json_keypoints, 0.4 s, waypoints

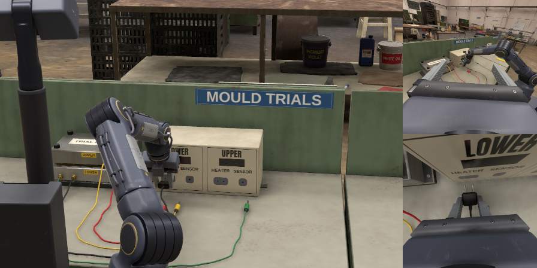R 678 -158 59, 40 -4 -91, -11 -99 0, 35. L 324 317 421, 55 -83 -7, -83 -56 4, 110. Base. Camera -1228 -387 921, 94 5 -34, 5 -100 -1
{"right": {"points": [629.8, -152.9, 168.5, 681.2, -131.1, 58.8, 675.3, -185.4, 58.9]}, "left": {"points": [258.0, 416.2, 429.7, 270.6, 280.4, 424.3, 378.3, 352.8, 418.5]}, "base": [0.0, 0.0, 0.000]}

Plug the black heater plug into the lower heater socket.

{"right": {"points": [632.2, -154.0, 167.7, 683.2, -136.9, 58.2, 678.3, -181.8, 58.2]}, "left": {"points": [257.8, 416.6, 429.7, 270.3, 280.8, 424.2, 378.2, 353.2, 418.6]}}
